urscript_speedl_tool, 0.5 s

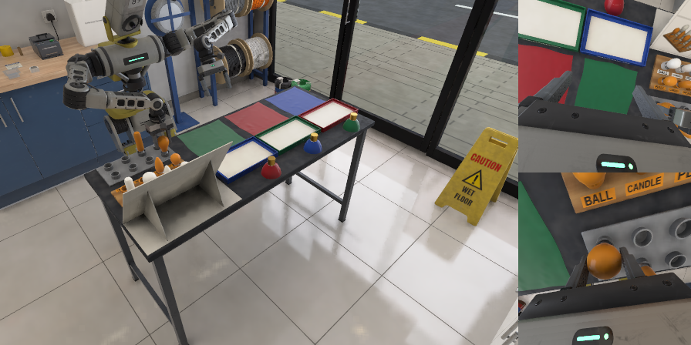R -436 888 1277, 0 100 -1, -75 0 -66, 54. L -183 702 1436, 31 88 -37, -75 0 -66, 110. Base. Camera 967, 0 64 77, 100 0 0

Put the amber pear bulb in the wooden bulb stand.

speedl(in_tool([0.001, 0.000, -0.075, 0.00, 0.00, 0.00]), a=5) # right
rq_move(142) # right
speedl(in_tool([0.000, 0.000, 0.000, 0.00, 0.00, 0.00]), a=5) # left
rq_move(0) # left
set_base([0.000, 0.000, 0.000])
